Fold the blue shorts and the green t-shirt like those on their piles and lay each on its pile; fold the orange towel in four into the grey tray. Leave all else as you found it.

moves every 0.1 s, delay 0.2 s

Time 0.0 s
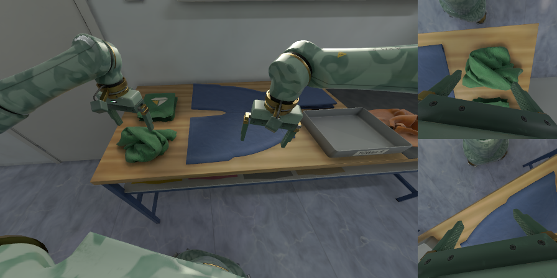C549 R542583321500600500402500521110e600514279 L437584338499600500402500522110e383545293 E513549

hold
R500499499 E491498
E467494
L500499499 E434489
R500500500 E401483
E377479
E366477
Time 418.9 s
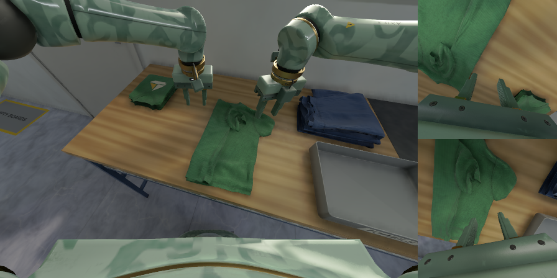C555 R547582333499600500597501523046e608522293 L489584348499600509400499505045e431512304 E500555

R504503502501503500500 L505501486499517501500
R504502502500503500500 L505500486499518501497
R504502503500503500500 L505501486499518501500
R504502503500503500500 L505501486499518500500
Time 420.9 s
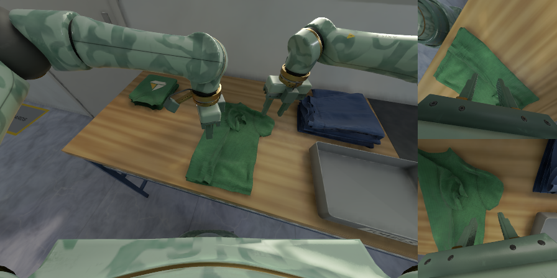C555 R556589340497600500600503498046e611527291 L499587319502600502482498598042e428520306 E500555

R504502503500503500500 L505501486500518501500
R504502503501503501500 L504501486499518501497
R504502503501503501500 L504501486499518501500
R504502502500503500500 L505501487499516500500
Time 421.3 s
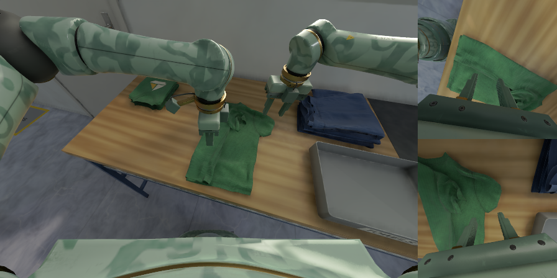C555 R558590342497600500600503494046e611527291 L501588313500600501508499600042e429522306 E500555

R502501502 L503500492499510500500
R500500500500501500500 L500500497
hold
hold
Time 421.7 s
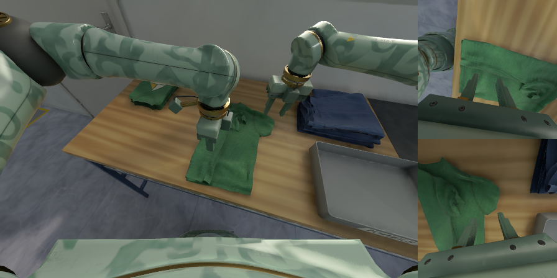C555 R559591343497600501599503491046e611528291 L503588309500600500527500596039e431524307 E500555

hold
hold
R502502501500501500500 L505502496500508500500
R503504502 L511504492500515500500
R504505503500502500500 L513506489500517500500
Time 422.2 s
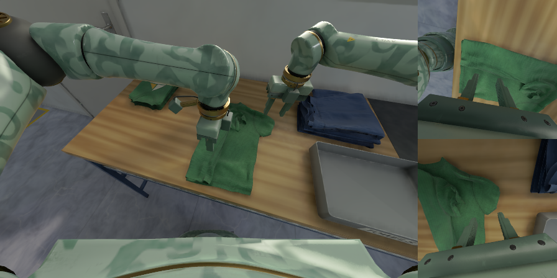C555 R559591343496600501599504490046e612528291 L503588309500600500528500596039e431524307 E500555

R504505503500502500500 L513506489500517500500
R503505503500502500500 L513506489500518500500
R503505502500502500500 L513505490501518500500
R504504502500502500500 L513506490500518500500
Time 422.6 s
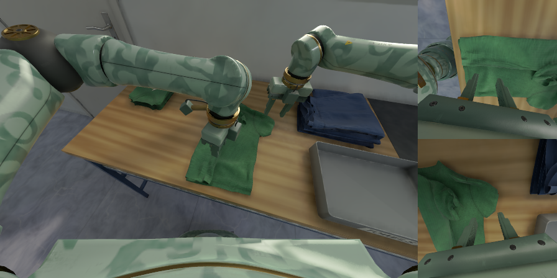C555 R561593344496600501599504487046e612529291 L509591305499600499551501586039e436527308 E500555

R504504502500502501500 L512506490500517501500
R504505503500502501500 L512506490500517501500
R504505503500502500500 L512506490500517500500
R503505503501502500500 L513506490500517500500
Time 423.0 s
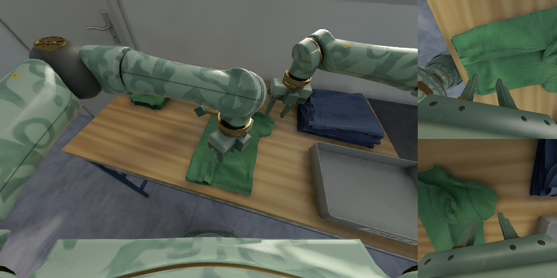C555 R562595346496600501599504484046e612531291 L514594301498600500572502569039e442531308 E500555

R503504502501502500500 L513506490500518500500
R504504502500502500500 L513505490500518500500
R504505502500502500500 L512505490500517500500
R503505503500502500500 L512506490500517500500
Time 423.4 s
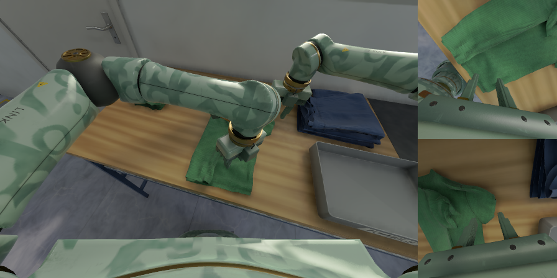C555 R564598347496600501598504482046e612532291 L520596297498600500588502548039e449535308 E500555

R504505503500502500500 L512506490500517500500
R503505502500502500500 L513506490500517500500
R503505502500502500500 L513506490500518500500
R504504503500502501500 L512506490500518500500
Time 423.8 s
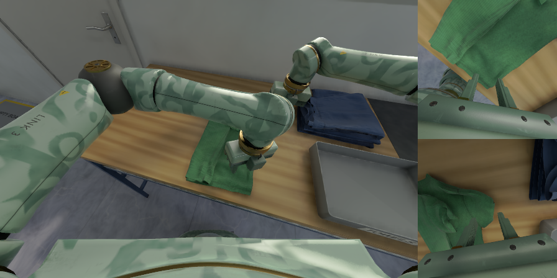C555 R566600348496600501598504479046e612533291 L525599293497600500597503524039e455539307 E500555

R504504503500502501500 L512506490500517500500
R504504502500502500500 L512506490500517500500
R503505502 L513506490500517500500
R503505503500502500500 L513506490500517500500
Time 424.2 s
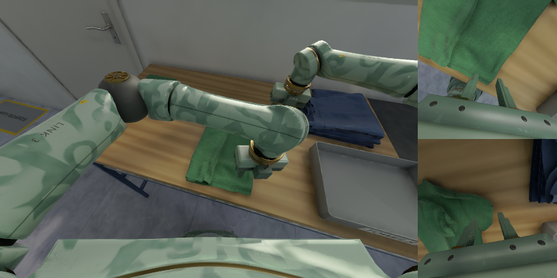C555 R567602349495600501597505476046e612535291 L530602289497600500600503498039e461543305 E500555

R503506503 L512506491500516500500
R502509502501501500500 L507510495500510500500
R501514500 L502515497500504500500
R500517499 L499518499e499517497
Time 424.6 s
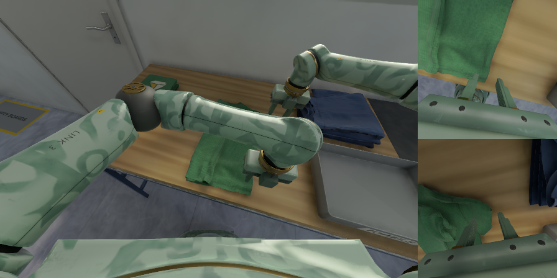C555 R569605351495600501596505474046e611536291 L536605285496600501597504474039e467547303 E500555

R499518500 L500518500
R499518500 L500517500
R500515500 L500516500
R500509499 L499510500
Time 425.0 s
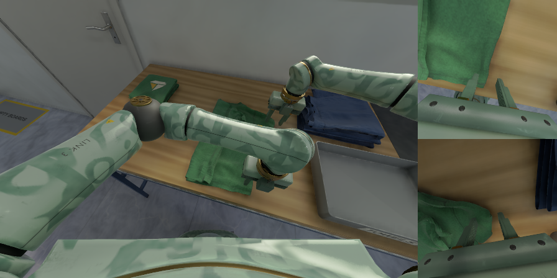C555 R569612351495600502596505473046e611540291 L536612285496600501596504473039e467553301 E500555

hold
R500500499 L500500499
hold
hold
hold
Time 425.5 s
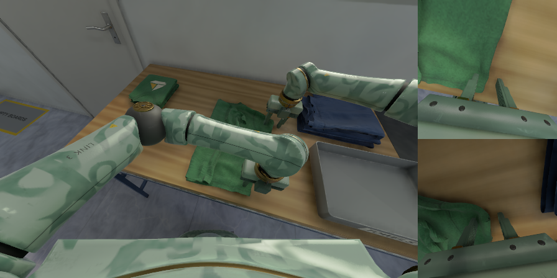C555 R569616351495600502596505474046e611542292 L536616285496600501596504473039e467557300 E500555

R498500500500500501495 L499500500500500500495
R497500500500500501489 L498500500500500500490
R497500501 L497501500500500501500
R497500501500500501495 L498501500500500501496
R497500500 L498501500
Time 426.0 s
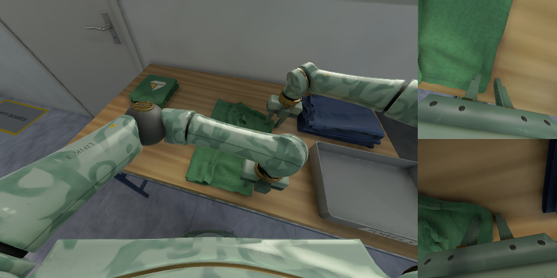C555 R568616351494600502596506473035e611542292 L535616285496600501596504473029e467556300 E500555

R498500500500500501490 L498501500501500501496
R497500500501500501490 L497501501
R497500501501500501497 L497501501500500501495
R497500501 L497501501
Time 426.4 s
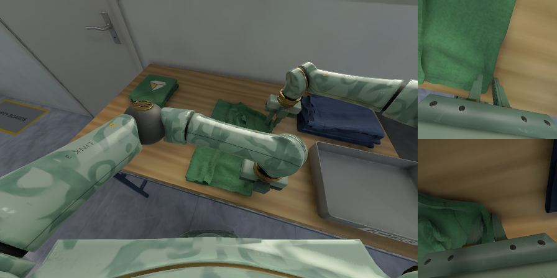C555 R567616351493600502596508473020e610542292 L534616285495600502596506473021e467556301 E500555

R497500501500500501494 L498501501500500501494
R497500501 L497501501501500501500
R497500501500500501497 L498502500501500501497
R497500500 L497502500
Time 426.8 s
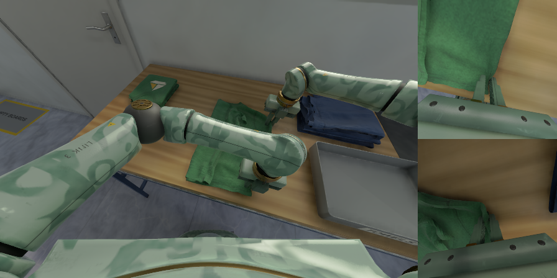C555 R566616352491600502596509473011e610543292 L534616286493600502596507473010e467555301 E500555

R497501500 L497502501500500501500
L498502501500500501503
hold
hold
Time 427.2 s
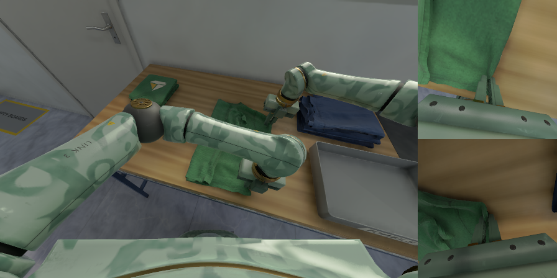C555 R565616352490600502596510473007e609543292 L533616286492600502596508473006e466555301 E500555

L499502500500499500495
hold
hold
hold
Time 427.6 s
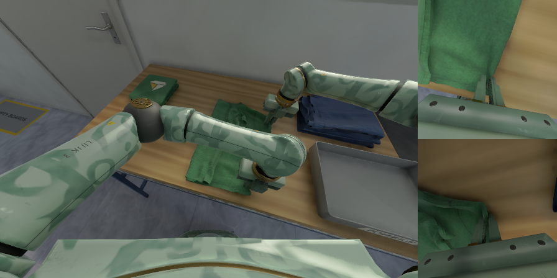C555 R564616352490600502596510473007e609543292 L532616286492600502596509473007e467555301 E500555

hold
hold
L500502500500500500490
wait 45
R499493501 L499498500500500499500
R497485501501500499500 L499494500499500498500
R496481501501500498495 L498492500499500498500
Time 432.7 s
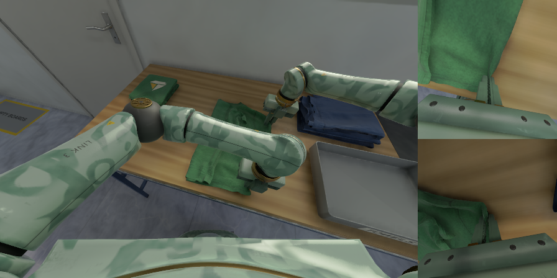C555 R564616352490600502596510473007e609543292 L532616286492600502596509473002e467555301 E500555

R496481500500500497500 L498491500499500498500
R494481501500500497500 L497491501500500497500
R490481502500500497500 L495491501500500497500
R488481502500500497500 L494491501499500497500
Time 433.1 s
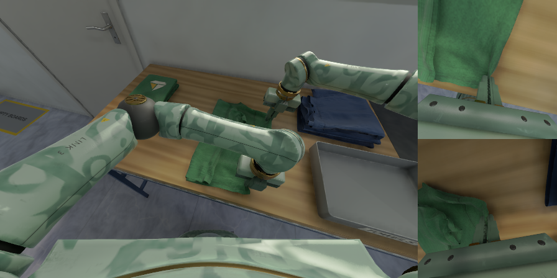C555 R563608352493600503596507473005e609539293 L532612286495600501596505473002e464553302 E500555

R487481503500500497500 L494492501499500497500
R485484504500500497500 L493493502499500497500
R482485505500500497500 L492494502499500497500
R481487505500500497500 L491494502499500497500
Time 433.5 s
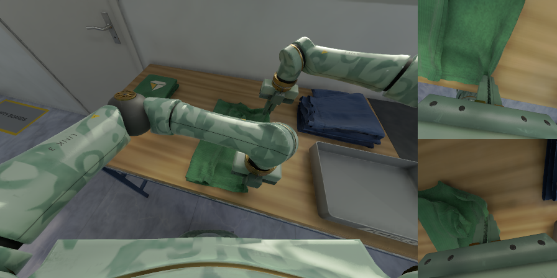C555 R558600354498600503596503473005e605534296 L529609287500600500596500473002e460552304 E500555

R480487505 L491494502499500497500
R479490505501500498500 L490496503499500497500
R478492506501500497500 L490497502499500497500
R477494506500500497500 L489498502499500497500
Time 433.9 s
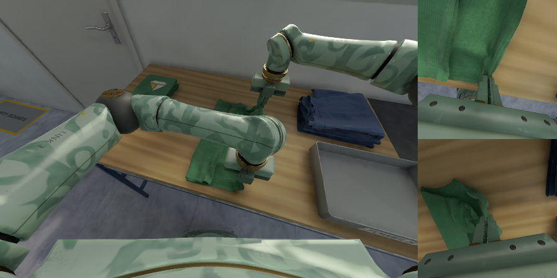C555 R549595356501600504596500473005e598531300 L526607288504600499596495473002e453552305 E500555

R477495505500500497500 L489498503499500497500
R478498505501500497500 L490499503499500496500
R479501506501500497500 L490500502e483510498
R479503506500500497500 L490501502499500497500e484510497
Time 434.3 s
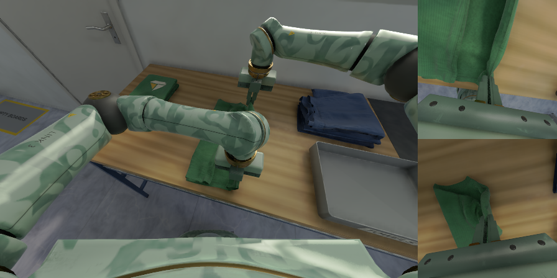C555 R540592359506600504596496473005e588529304 L521606289509600497596490473002e446554306 E500555

R479503506500500497500 L490501503499500497500
R480506505501500497500 L491503502499500497500
R482508504501500497500 L492504502500500497500
R483510504 L493504502499500497500
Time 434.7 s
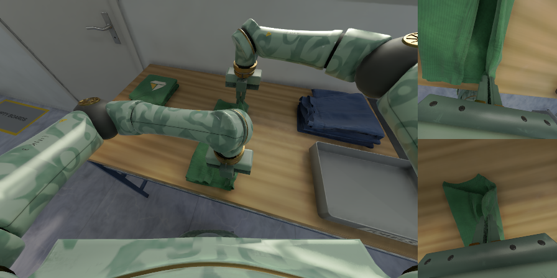C555 R531594361510599504596492473005e577529307 L517607290514599496595486473002e439557305 E500555

R483510504500500498500 L492504502499500496500
R483515504500500496500 L492506502499500496500
R485520504501500495500 L493509501499500496500
R490521503501500496500 L495509501499500496500
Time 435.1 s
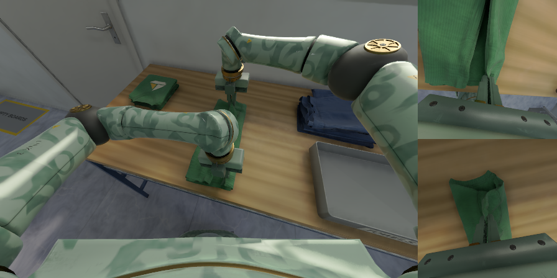C555 R523599363514599505595488473005e567532309 L513609291519598495594480474002e432561303 E500555

R495518502501500497500 L498508501499500496500
R498511501
L499501499500500499500
hold
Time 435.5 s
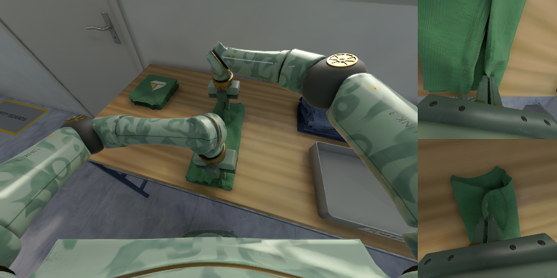C555 R520607365519598505595483473004e557537309 L512612292524597493593475474002e427567300 E500555

L500500499
hold
R500499499
hold
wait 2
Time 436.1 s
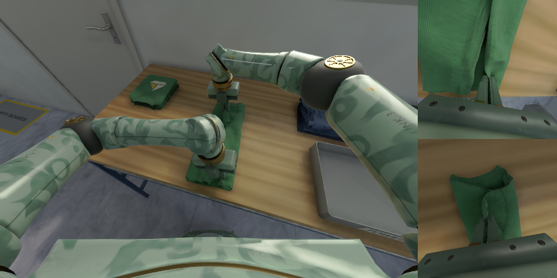C555 R519607365519598506595483473004e557538309 L512612292525597493593474474002e426567300 E500555

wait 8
R498500500500500500510 L498500500500500500510
R495501501500500500515 L496500501500500500518
R494501501 L495500501
R495500501500500500510 L495500501500500501510
R496500501500500501500 L496500501
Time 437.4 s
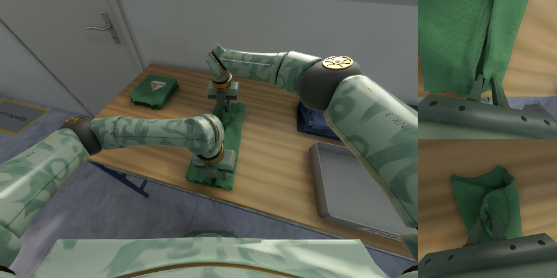C555 R518608365519598506595483473019e555538309 L511613292524597493593475474020e425567299 E500555

R495500501500500501510 L496500501501500501510
R494501501 L495500501
R495499501501500501503 L494498501
R496489500501500503500 L494488501501500503500
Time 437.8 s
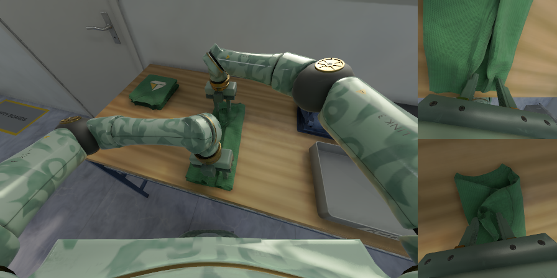C555 R516608365518598505595484473040e553539308 L509613293523597493593476474040e424567299 E500555

R497478501502500505500 L495478500501500506505
R498473501502500505500 L495472500502500507500
R499474499502500505500 L493472503502499507500
R506479495501506505500 L485477513501494505500
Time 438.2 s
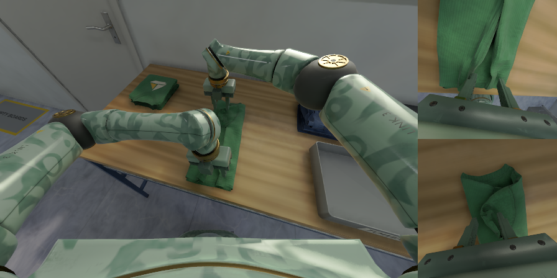C555 R515604366514599507595488472043e554537309 L506608293519598495594480474045e424561302 E500555

R516484491500512504503 L478482523500488504500
R521486490500515503500 L474484529499485504500e478483498
R522487489500516502500 L473484530499485503500
R522487489500516502500 L473484529500484503500
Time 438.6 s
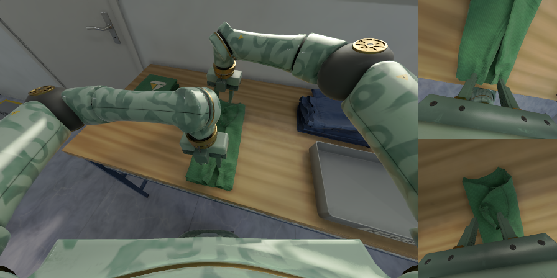C555 R517595364508599508593495464043e564531309 L500598299512599498598488482045e422549304 E500555

R521487489500515503500 L473484529500484504500
R521487489500515503500 L474484529500485504500
R522487489500516503500 L474484529500485503500
R522487489500516503500 L473484529500484503500
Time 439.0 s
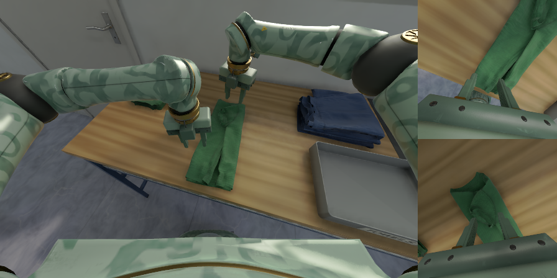C555 R526589360506600507583499444046e577528307 L489591312508600499600492506045e413542303 E500555

R522487489500515502500 L473484529500484504500
R521487489500515502500 L474484528500485504500
R520488490500514502500 L475485526500486503500
R512492494500509502500 L484490516500491502500
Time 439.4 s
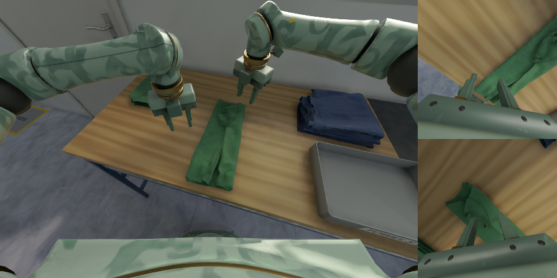C555 R536584356503600507567503426046e588526304 L477585324503600500596497528045e407534301 E500555

R504497497 L494497506
hold
hold
B500501499
